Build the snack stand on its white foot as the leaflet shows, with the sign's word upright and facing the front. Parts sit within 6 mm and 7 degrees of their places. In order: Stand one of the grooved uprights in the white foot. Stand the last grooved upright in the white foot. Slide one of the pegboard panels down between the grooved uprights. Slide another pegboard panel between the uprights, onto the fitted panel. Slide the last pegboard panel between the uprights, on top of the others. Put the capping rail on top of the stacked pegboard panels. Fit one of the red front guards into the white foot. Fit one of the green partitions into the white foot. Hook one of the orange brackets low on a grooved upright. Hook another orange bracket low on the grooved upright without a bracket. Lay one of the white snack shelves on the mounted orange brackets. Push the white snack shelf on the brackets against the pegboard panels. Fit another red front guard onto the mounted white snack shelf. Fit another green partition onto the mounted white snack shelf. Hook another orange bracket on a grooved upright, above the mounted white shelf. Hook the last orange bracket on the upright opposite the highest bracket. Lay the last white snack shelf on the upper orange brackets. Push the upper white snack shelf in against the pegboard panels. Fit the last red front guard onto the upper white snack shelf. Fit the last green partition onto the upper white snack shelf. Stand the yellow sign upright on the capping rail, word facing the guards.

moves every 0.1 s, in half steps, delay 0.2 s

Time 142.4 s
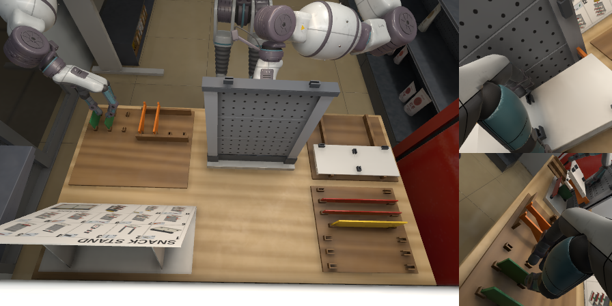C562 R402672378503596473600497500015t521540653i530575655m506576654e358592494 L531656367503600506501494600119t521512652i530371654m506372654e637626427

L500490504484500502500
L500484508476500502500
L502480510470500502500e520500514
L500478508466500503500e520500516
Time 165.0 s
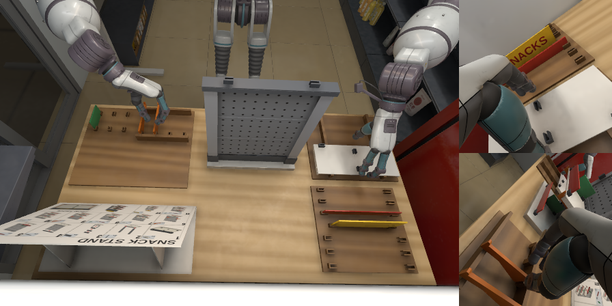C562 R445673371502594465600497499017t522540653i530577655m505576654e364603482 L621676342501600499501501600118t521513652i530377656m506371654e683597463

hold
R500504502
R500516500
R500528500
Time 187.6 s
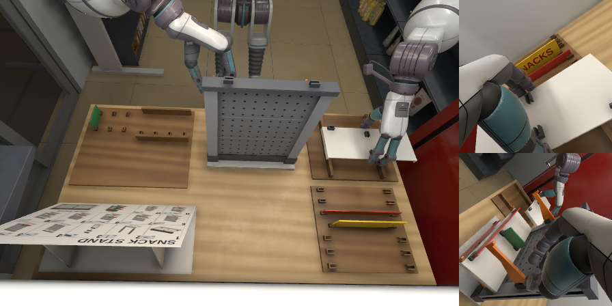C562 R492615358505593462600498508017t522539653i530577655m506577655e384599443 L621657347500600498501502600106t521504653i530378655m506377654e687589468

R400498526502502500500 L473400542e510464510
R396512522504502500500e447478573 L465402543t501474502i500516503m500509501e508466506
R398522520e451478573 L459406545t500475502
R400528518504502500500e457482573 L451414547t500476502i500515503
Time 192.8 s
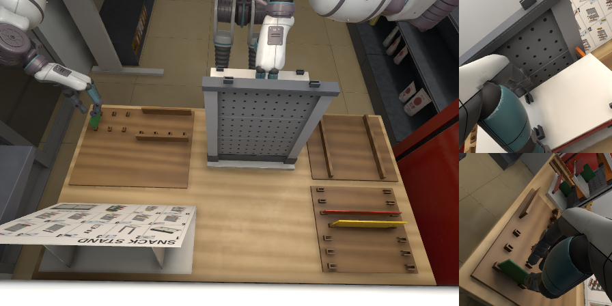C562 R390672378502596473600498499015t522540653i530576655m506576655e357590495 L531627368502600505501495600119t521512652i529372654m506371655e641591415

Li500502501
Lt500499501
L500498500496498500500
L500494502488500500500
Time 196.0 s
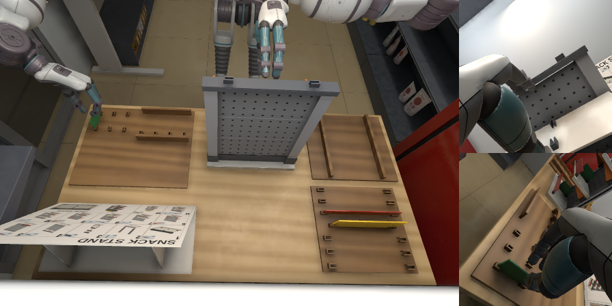C562 R390672379502596473600498499015t522540653i530576655m506576655e357590495 L531613367500574433501567574119t521512652i530372654m506372655e646594419

L500482504t500492501i500504501m500503500
L498466506t500489501i500507500m500507500
L500456496502500500500t500487500i500510500m500510500e500472494
L508456482t500489500i500510500m500511500e508466498
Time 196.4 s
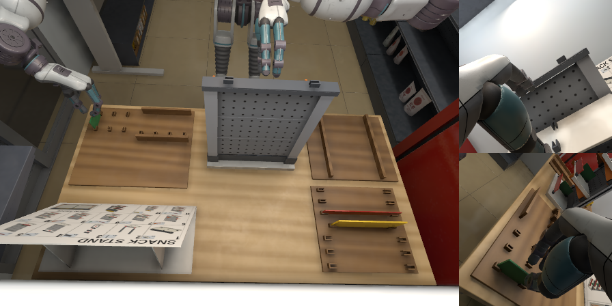C562 R390672378502596473600498499015t522540653i530576655m506576655e357590495 L531609368500574433501567574109t521505653i529377655m506375655e646593418

L526470476504500500500t500489500i500510500m500511500e526474512
L544492477t500490500i500510500m500511500e544484529
L568508483504500502500t500489500i500511500m500511500e569490553
L588522489506500500500t500489500i500511500m500511500e585492573
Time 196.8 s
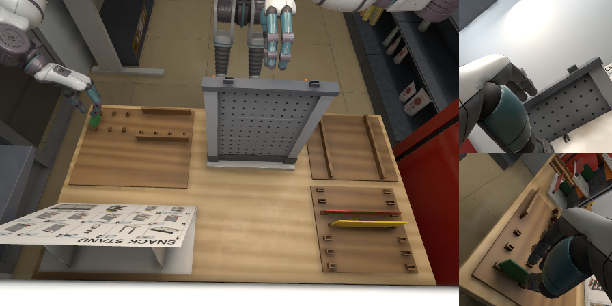C562 R390672378502596473600498499015t522540653i530576655m506576655e357590495 L537603363500576435501565576078t521489653i529392655m506391655e651587421

L598538494510500500500t500490500i500511500m500511500e589496585
L598542494508500500500t500491500i500511500m500511500e585494589
L594546489508500500500t500492500i500511500m500511500e577492589
L592552485510500500500t500492500i500511500m500511500e567492587
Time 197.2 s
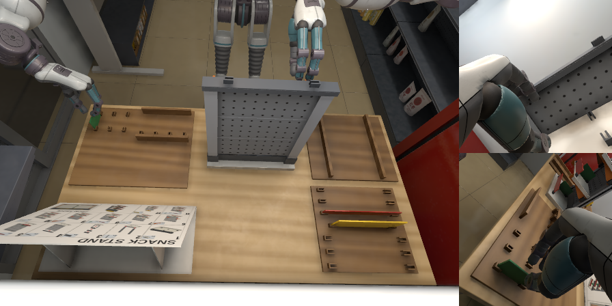C562 R390672379502596473600498499015t522540653i530576655m506576655e357590495 L558612362501580440501560580052t521477653i529406655m506405655e669586438

L590550479510500502500t500491500i501511500m500511500e559490583
L588552475510500502500t500491500i501511500m500511500e549490575
L586554469508500500500t500490500i500508500m500511500e539492565
L583552461508500500500t500490500i500506500m500506500
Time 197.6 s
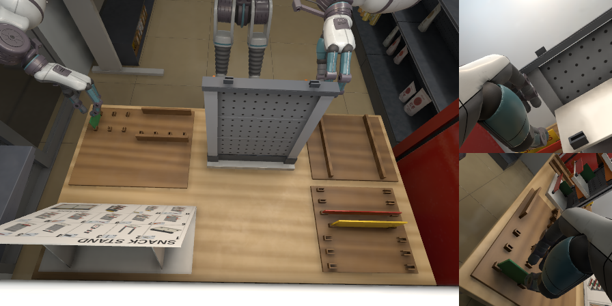C562 R390672379502596473600498499015t522540653i530576655m506576655e357590495 L578623357500584446501554584028t521467653i530420655m506419655e682584455

L579554453506500500500t500496500i500505500m500505500
L573556447506500500500t500496500
L567556439t500497499i500504499m500503499
L561552433t500498500i500500499m500501500e500506500
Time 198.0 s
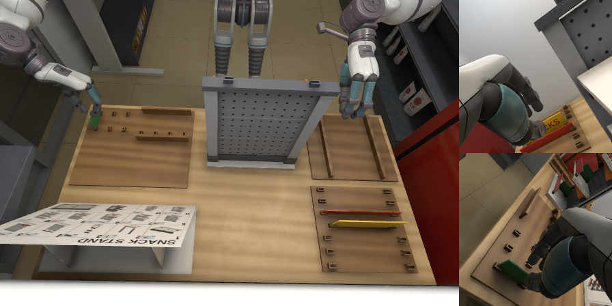C562 R390672379502596473600498499015t522540653i530576655m506576655e357590495 L595635347501587450501550587015t522460654i530425655m506425655e687584464

L555554427i500499500e494508488
L551552421
L543552417
L537554415
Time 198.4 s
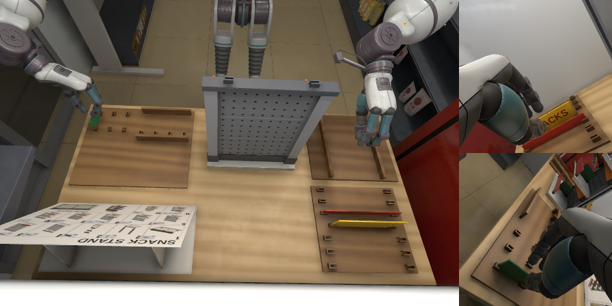C562 R390672378502596473600498499015t522540653i530576655m506576655e357590495 L607647331501587451501549587013t522459654i530425655m506426655e685586462

L529552414e471524454
L525552412e465524449
L519556412e459530447
L513562416
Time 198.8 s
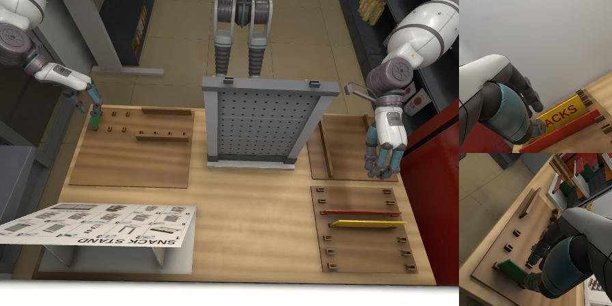C562 R390672378502596473600498499015t522540653i530576655m506576655e357590495 L614658312500587451501549587013t522459654i530425655m506426655e679591453

L507566428
L503568446
L500558470498500500500
L498544488
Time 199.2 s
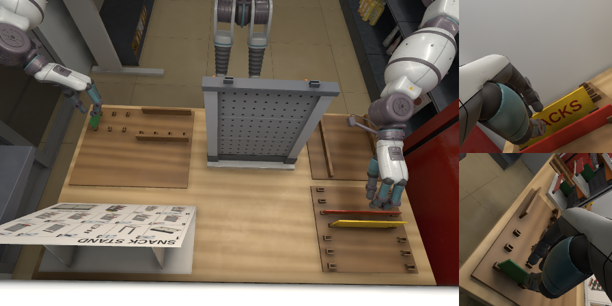C562 R390672378502596473600498499015t522540653i530576655m506576655e357590495 L616673299500587451501549587013t522459654i530425655m506426655e670599443

L496522498
hold
hold
hold
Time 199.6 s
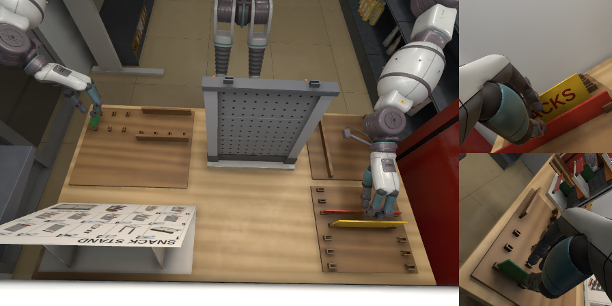C562 R390672378502596473600498499015t522540653i530576655m506576655e357590495 L616676298500587450501550587013t522459654i530425655m506426655e668604442

L500502498
hold
R500500500 L500508500e498496496
L500522500502500500500
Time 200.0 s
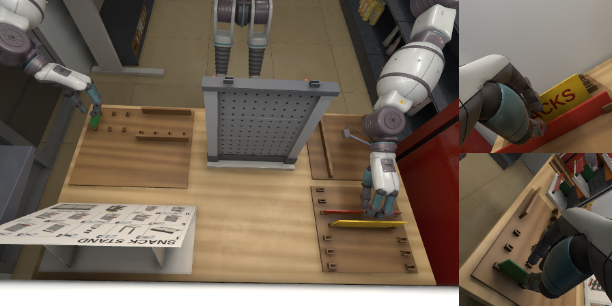C562 R390672378502596473600498499015t522540653i530576655m506576655e357590495 L616677298500587450501550587013t522459654i530425655m506426655e667604442

L502532500
L500538500
L502526500
hold
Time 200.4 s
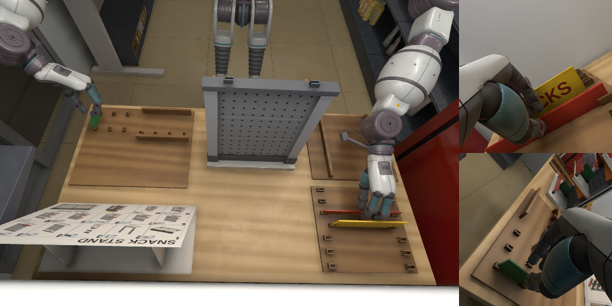C562 R390672379502596473600498499015t522540653i530576655m506576655e357590495 L616683298500587451502549587013t522459654i530425655m506426655e666606441

L500500500
hold
hold
L500500498508500500500t500496500i500504500m500504500
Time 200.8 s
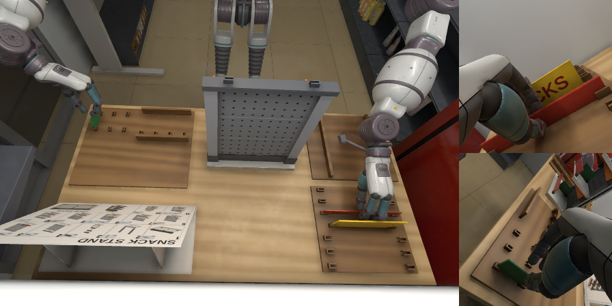C562 R390672379502596473600498499015t522540653i530576655m506576655e357590495 L616684298500587451502549587013t522459654i530425655m506426655e665607441

L500500496516500500500t500494500i500506500m500506500
L498496494520500500500i500506500m500506500
L498500498520500500500t500494500i500506500m500506500
L500498498514500500500t500500499i500506499m500501499
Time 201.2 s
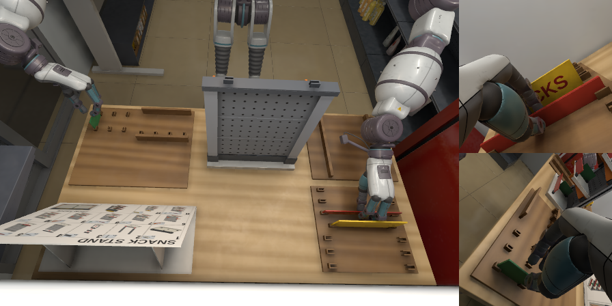C562 R390672378502596473600498499015t522540653i530576655m506576655e357590495 L616684297500591459501541591004t522454654i530430655m506430655e664601437

Lt501492497i499504498m500503498
Lt502485494i499507496m500504497
Lt502479492i499510495m500506497
L500498500t502481493
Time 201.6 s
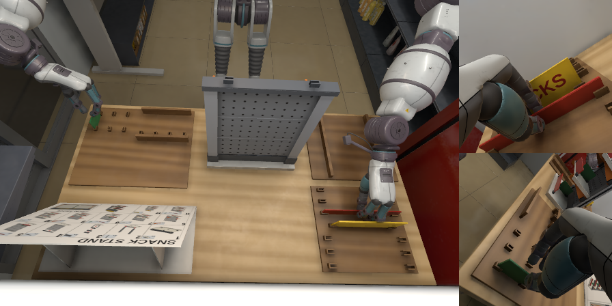C562 R390672378502596473600498499015t522540653i530576655m506576655e357590495 L616684298500594465501535594000t521453653i530432654m506432654e663597435

L500496500t502482494
L500482500
L500464500
L498444504e514460504
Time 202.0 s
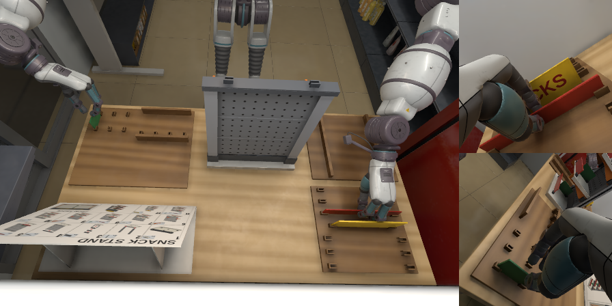C562 R390672378502596473600498499015t522540653i530576655m506576655e357590495 L616682298500594465501535594000t521452653i529433654m505432654e664596435

L498432510e520450506
L498418526504500500500
L497416546506500500500
L495410558506500500500
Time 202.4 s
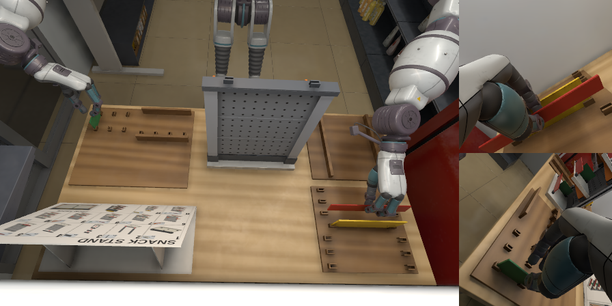C562 R390672378502596473600498499015t522540653i530576655m506576655e357590495 L616669300500594465501535594000t521452653i529433654m505432654e669587437

L495416568508500500500
L493422574508500500500e539448545
L489426576508500500500
L487428578510500500500
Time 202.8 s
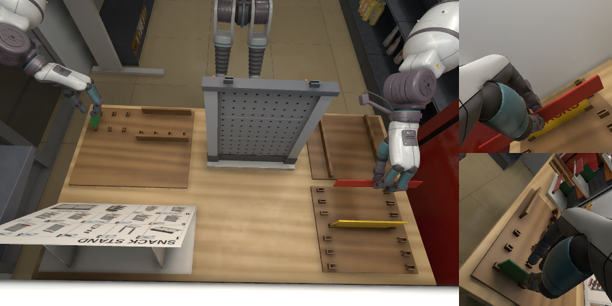C562 R390672379502596473600498499015t522540653i530576655m506576655e357590495 L614651315501595469500531595000t521452653i529433654m505432654e678576447

L487430580510500500500
L483428578510500500500
L479430576510500502500e523468540
L473428574508500502500e517468534
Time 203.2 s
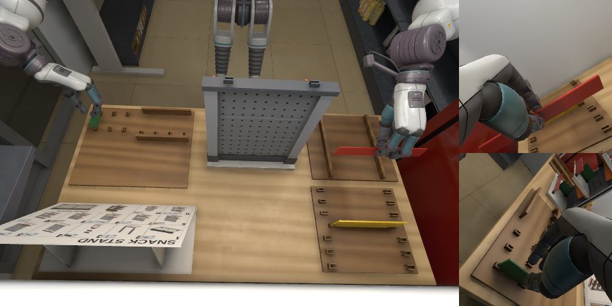C562 R390672378502596473600498499015t522540653i530576655m506576655e357590495 L611635332501597474500526597000t521452653i529433654m505432654e685570457

L465428571508500500500e512472526
L455428567508500500500e506474514
L447434563
L437434555504500500500
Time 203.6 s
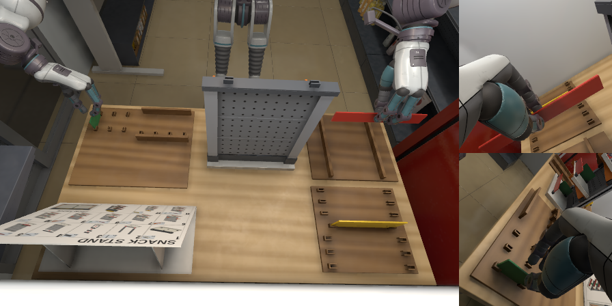C562 R390672379502596473600498499015t522540653i530576655m506576655e357590495 L604620347500598478499522598000t521452653i529433654m505432654e688564464

L427438549504500500500
L417448541e473470454
L409458537
L402466532
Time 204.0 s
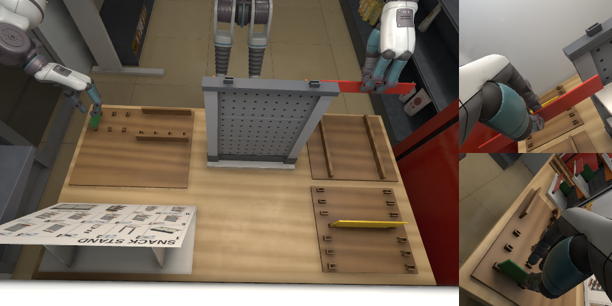C562 R390672379502596473600498499015t522540653i530576655m506576655e357590495 L589607358499598480499520598000t521452653i529433654m505432654e685559459

L398476528
L396484526e441472419
L396492524e435470419
L396500524e429478419
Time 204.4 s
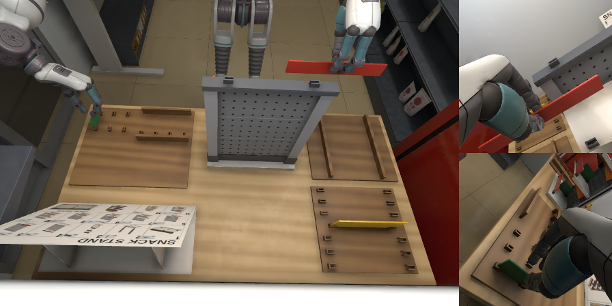C562 R390672378502596473600498499015t522540653i530576655m506576655e357590495 L564601365500598480499520598000t521452653i529433654m505432654e675554443

L394508524e421488417
L396520524e417496419
L402530522t501483494e417502425
L420538517e427510439
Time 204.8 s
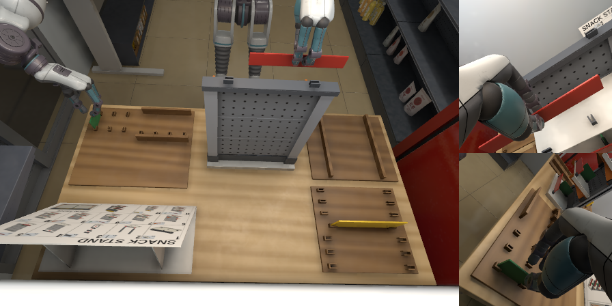C562 R390672379502596473600498499015t522540653i530576655m506576655e357590495 L545603369500598481499519598000t521452653i529433654m505432654e658551426

L442544513e443518455
L468540507e468520475
L488534502e486520488
L498522500e498512498
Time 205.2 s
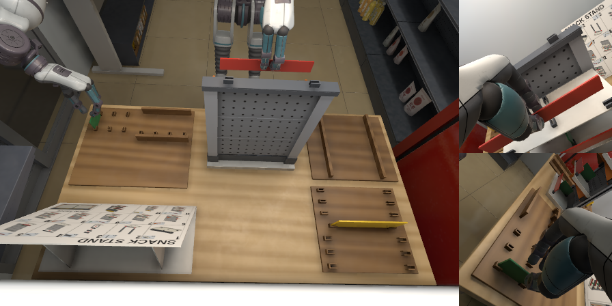C562 R389672378502596473600498499015t522540653i530576655m506576655e357590495 L531612372500598481499519598000t521452653i529433654m505432654e646554415

Le502506500
L500498500
hold
hold
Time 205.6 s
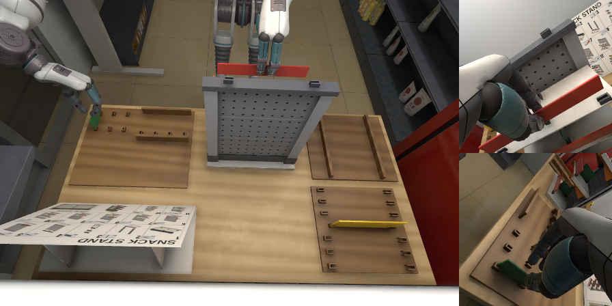C562 R390672379502596473600498499015t522540653i530576655m506576655e357590495 L531615372500598480499520598000t521452653i529433654m505432654e645555415

R500502500 L500504498504502500500
R500506500 L500510498508504500500
R500510500 L500510498510504500500
R500510498 L500508498
